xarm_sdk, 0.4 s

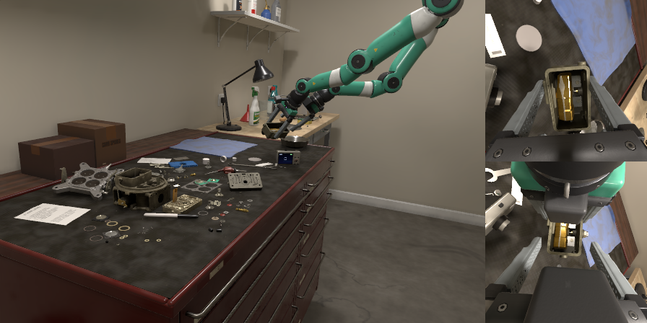R 520 5 161, 72 26 -65, 68 -48 56, 80. L 573 56 130, 56 -17 -81, 67 -48 57, 68. Base. Camera 113 1591 406, 35 -90 -26, -93 -37 4
right.set_servo_cartesian([519.8, 5.3, 161.0, 139.1, -31.1, 79.0])
right.set_gripper_position(850)
left.set_servo_cartesian([573.5, 55.7, 130.1, 145.0, -8.7, 60.5])
left.set_gripper_position(727)
base.move(0.0, 0.0, 0.0)

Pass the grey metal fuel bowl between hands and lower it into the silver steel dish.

right.set_servo_cartesian([539.5, 13.1, 140.9, 138.2, -31.9, 80.1])
left.set_servo_cartesian([573.3, 55.8, 131.0, 144.8, -8.6, 60.6])
left.set_gripper_position(621)
base.move(0.0, -0.1, 0.0)
